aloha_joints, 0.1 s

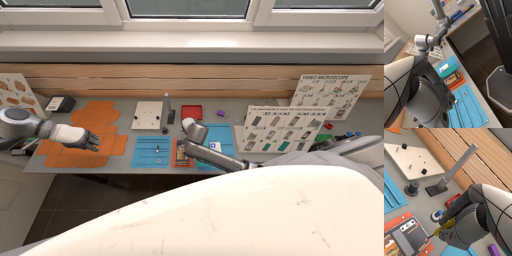R joints 3 19 -47 111 -16 -72 49, 488 -112 118, 6 -4 -100, 100 7 5, 4, tips 17 38 134, 26 59 135, 8 58 135, -11 38 70. L joints 53 78 -88 96 -38 57 67, 451 300 273, -6 -16 -98, 31 94 -17, 0, tips 23 -48 87, 19 -52 135, 6 -47 80, -11 -44 71. Torso joints 910. Base. Head -18 60. Camera 118 -19 829, 47 -16 -87, -31 -95 0
[0.925, 1.368, -1.532, 1.670, -0.657, 0.998, 1.168, 0.00, 0.023, -0.048, 0.087, 0.019, -0.052, 0.135, 0.006, -0.047, 0.080, -0.011, -0.044, 0.071, 0.050, 0.336, -0.820, 1.932, -0.285, -1.263, 0.860, 0.04, 0.017, 0.038, 0.134, 0.026, 0.059, 0.135, 0.008, 0.058, 0.135, -0.011, 0.038, 0.070, 0.910, 0.000, 0.000, 0.000, -0.315, 1.046]

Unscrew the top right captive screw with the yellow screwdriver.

[0.925, 1.369, -1.532, 1.671, -0.657, 0.997, 1.168, 0.00, 0.023, -0.048, 0.087, 0.018, -0.052, 0.135, 0.006, -0.047, 0.080, -0.011, -0.044, 0.071, 0.049, 0.336, -0.820, 1.928, -0.286, -1.257, 0.861, 0.00, 0.020, 0.055, 0.128, 0.024, 0.050, 0.132, 0.006, 0.048, 0.130, -0.011, 0.038, 0.070, 0.910, 0.000, 0.000, 0.000, -0.313, 1.046]
